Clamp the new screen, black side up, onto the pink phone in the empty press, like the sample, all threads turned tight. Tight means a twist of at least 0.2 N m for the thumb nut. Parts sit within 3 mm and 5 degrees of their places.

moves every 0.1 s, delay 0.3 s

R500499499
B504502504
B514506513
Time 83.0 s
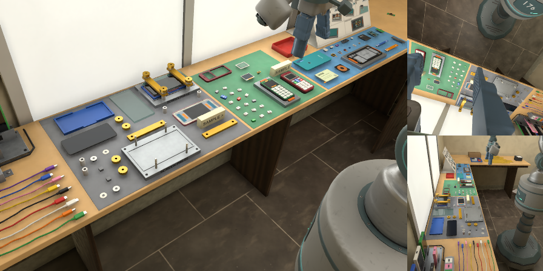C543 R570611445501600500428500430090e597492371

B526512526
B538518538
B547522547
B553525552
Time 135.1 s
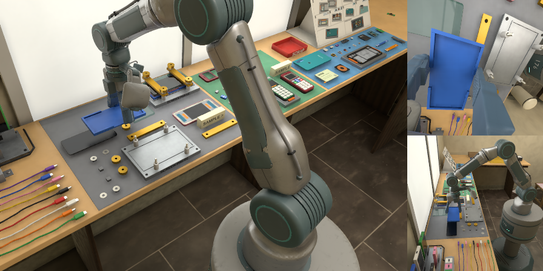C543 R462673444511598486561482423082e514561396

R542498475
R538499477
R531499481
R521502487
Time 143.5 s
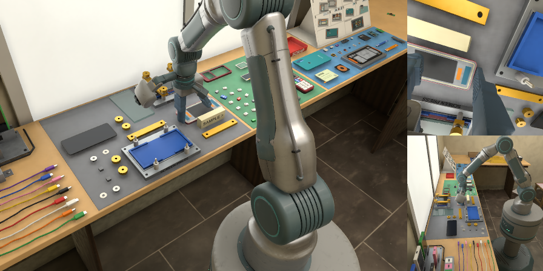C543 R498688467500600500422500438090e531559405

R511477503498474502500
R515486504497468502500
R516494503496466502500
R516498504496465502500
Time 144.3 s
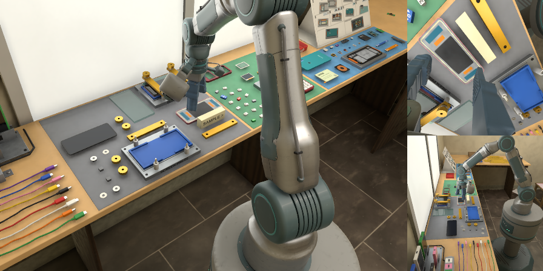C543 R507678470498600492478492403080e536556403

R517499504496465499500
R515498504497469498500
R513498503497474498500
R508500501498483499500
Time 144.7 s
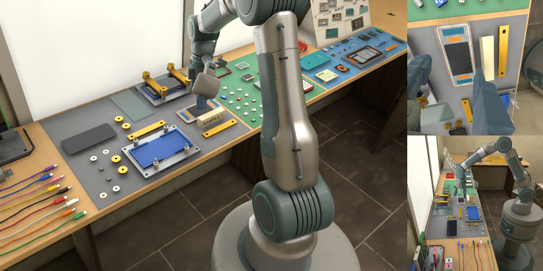C543 R514678472505599486531485406080e537559407

R505501500500491499500
hold
hold
hold
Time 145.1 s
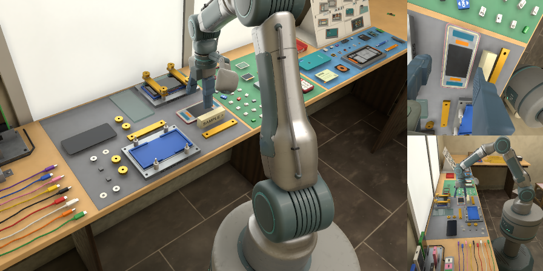C543 R518678474511598485560481422080e537560410

hold
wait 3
R500501499
R500503499
R500505499
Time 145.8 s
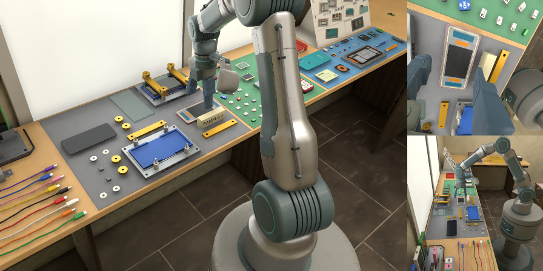C543 R518679474512598486561481423080e537560409

R500507499
R500510499
R501513499
R501512499
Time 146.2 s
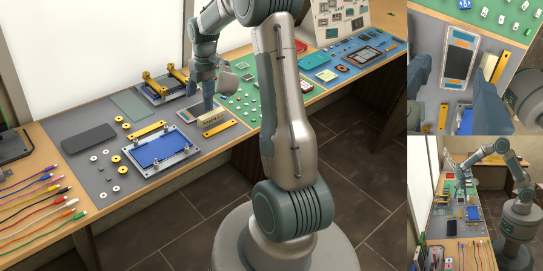C543 R518680474512598486561481423080e537561410

R500508499
R500504499
R500502499
R500501499
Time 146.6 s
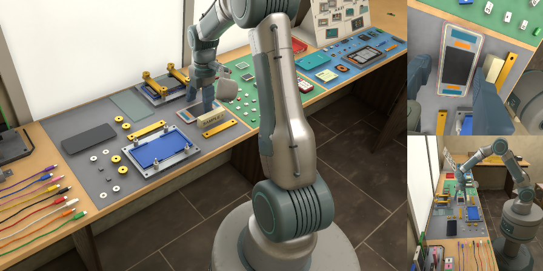C543 R518686474512598486561481423080e536563413

R500500499
hold
R501499499500500500485
hold
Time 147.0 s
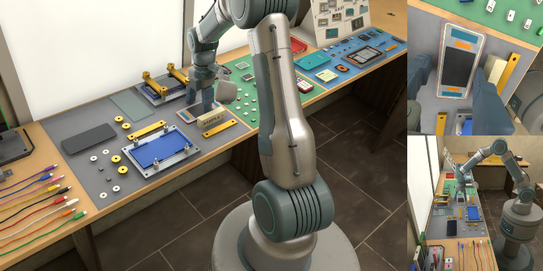C543 R518688474512598486561481423080e535563414

hold
R500499499
hold
R500499499500500500494
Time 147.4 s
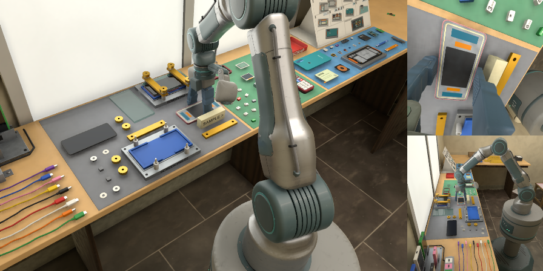C543 R518688474512598486561481423070e535563414

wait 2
R500489499
R500478498
R499467495
R496464491
R487472478
R478484464
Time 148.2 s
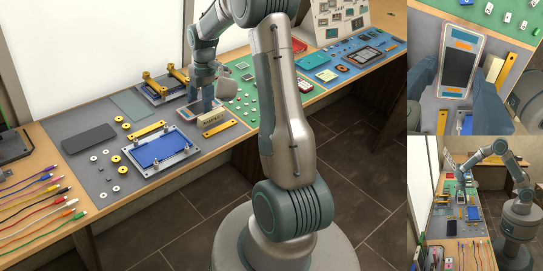C543 R518684474512598485561481423070e536562412

R473492456
R473497455
R473499454
R473499454
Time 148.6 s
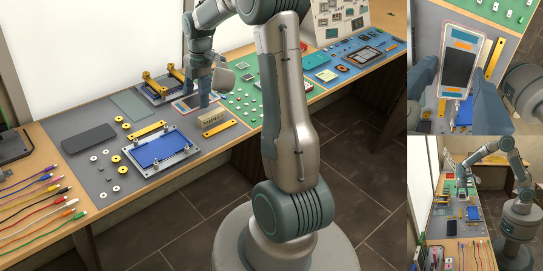C543 R513673465512598486561481423070e536555401

R472498454499500501500
R472499455
R475500458
R479502464
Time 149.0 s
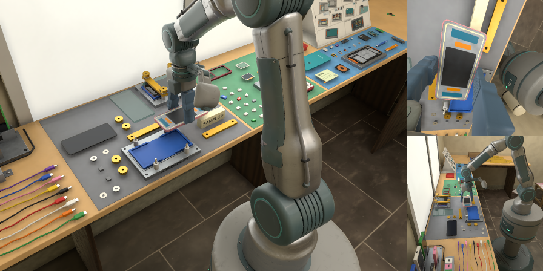C543 R503672448512598486561482423070e534550390

R485510475
R491518486
R497517494
R500510498
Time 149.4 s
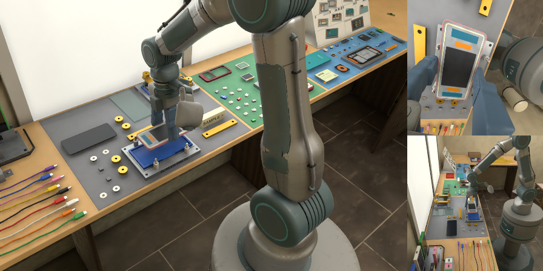C543 R493673429512598486561481423070e533548382

hold
R500500500
hold
hold
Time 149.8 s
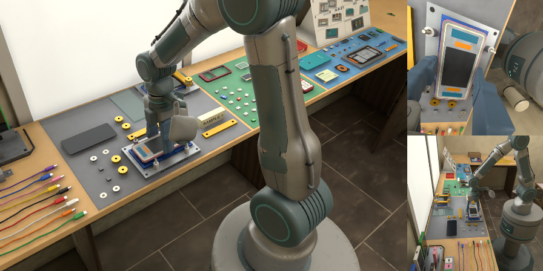C543 R490679423512598485561481423070e529549383

hold
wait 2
R501500499
R501501499
R501503499
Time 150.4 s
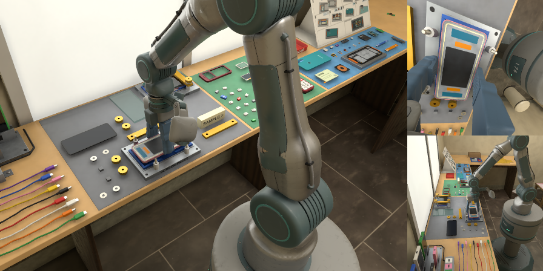C543 R490680424512598485561481423070e529550384

R501504499
R501503500
R500502500
R500501499501500500500
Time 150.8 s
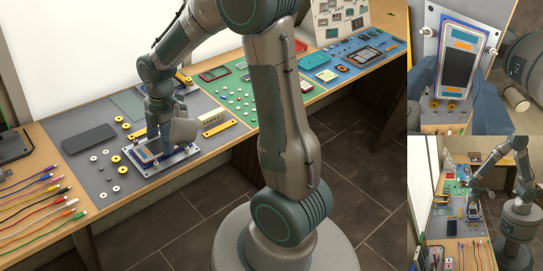C543 R490681424512598485561481423070e528550384

hold
hold
hold
R501499499500500500510
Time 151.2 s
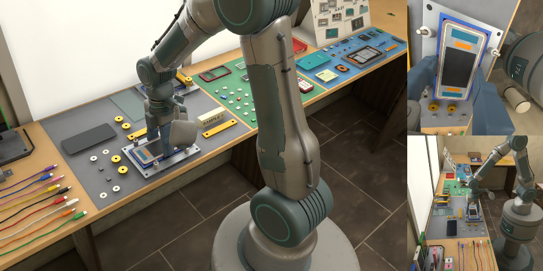C543 R490683424512598486561482423070e528550385

R501499499500500500504
hold
hold
hold
hold
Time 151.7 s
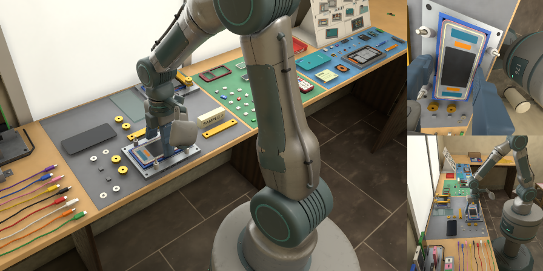C543 R490683424512598486561481423075e528550385

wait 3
R500496498
R499488499
R494481500
R479479504
R463481507
R453488509
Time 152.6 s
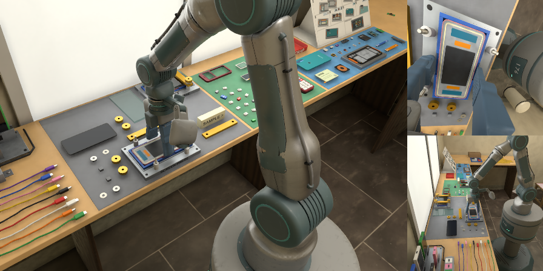C543 R490681424512598486561481423074e529550384

R450495510500500501500
R449499510
R450501510
R450508510501500501500
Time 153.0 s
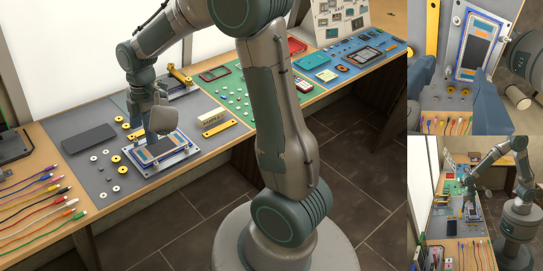C543 R479674425512598486561481423074e524552384

R450516510
R455522510
R463522508
R476515505501500502500
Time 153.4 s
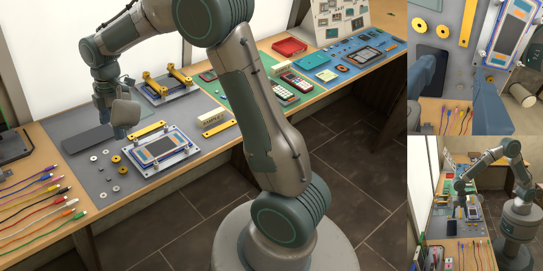C543 R456674429512598486561481423074e510560390

R488506502
R497500501
R500499500
hold
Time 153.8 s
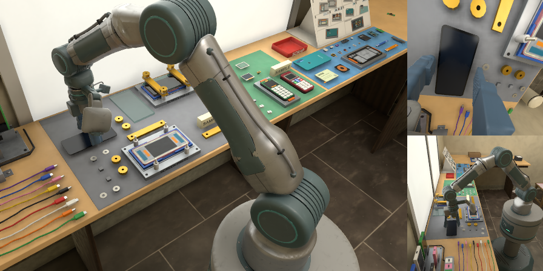C543 R437684432512598487561482423074e497571395

hold
hold
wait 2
R501501500
R501503501
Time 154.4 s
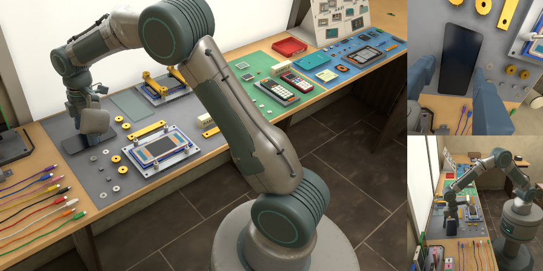C543 R436684433511599487561483423074e497572395

R501504501
R500504500
R500503499
R500502499
hold
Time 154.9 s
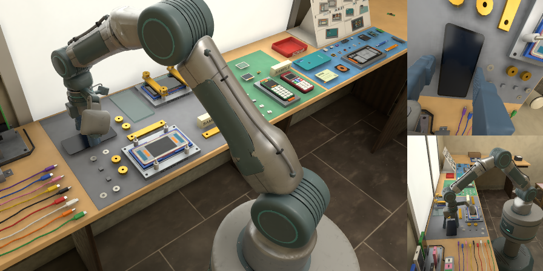C543 R436686433511599487561483423074e497572395

R500500500
hold
hold
R501499499500500500490
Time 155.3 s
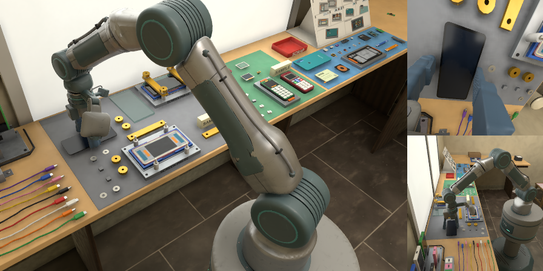C543 R436687433511599487561483423074e496573396

hold
hold
hold
hold
hold
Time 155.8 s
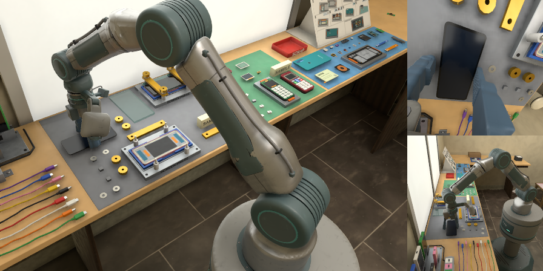C543 R436688433511599487561483423074e496573396

R502489499500500500497
R506479498
R519470496
R535468492
R545476490
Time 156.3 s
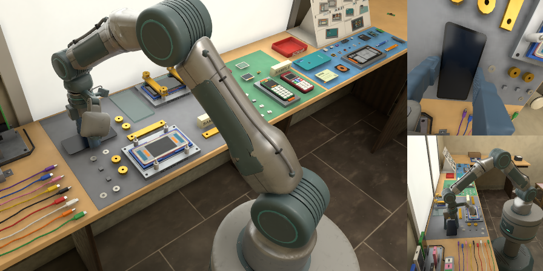C543 R436686433511599487561483423066e496572395

R550488489
R551496489
R552498488
R552499488
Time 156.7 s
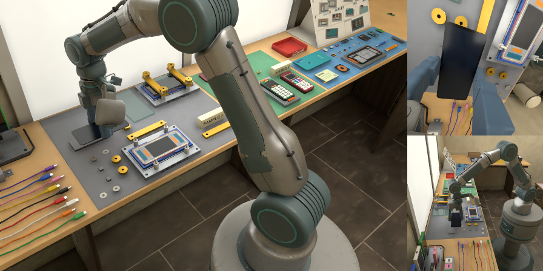C543 R446675432510599487561484423066e508561390

R551499489
R546499490
R540501491
R527510493
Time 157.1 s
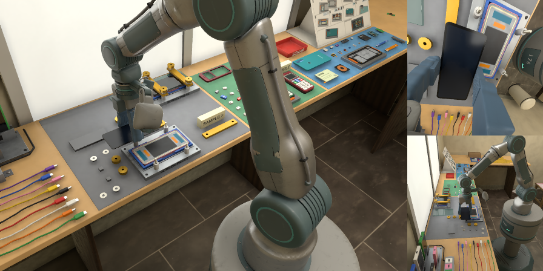C543 R471674427510599487561484423066e522553385

R515517496
R506516498
R502509499
R501503499
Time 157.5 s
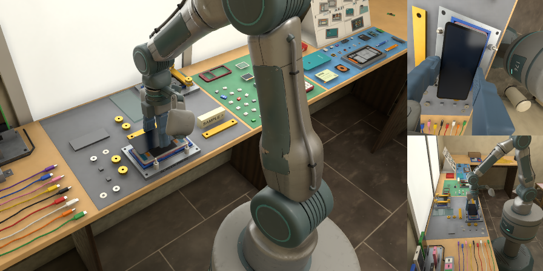C543 R487675425510599487561484423066e531549382

hold
hold
hold
hold
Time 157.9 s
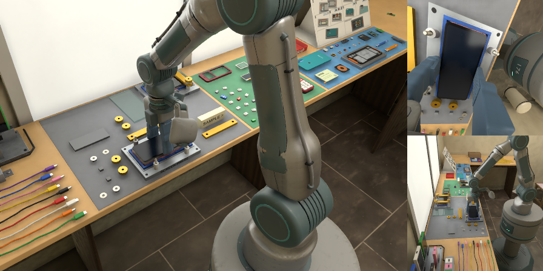C543 R490681424511599487561483423066e529550384

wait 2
R501499498501500501500
R501500498502500501500
R501501498502500501500
R500501499
R501501499
R501501499
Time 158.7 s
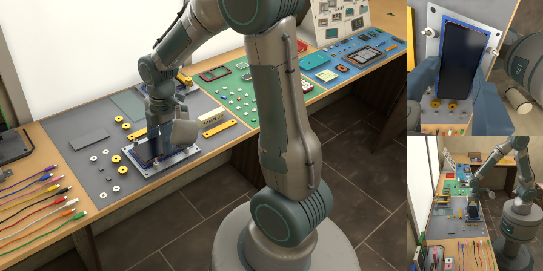C543 R490681424510599487561484423066e529549383

hold
hold
R500500499499500500503
hold
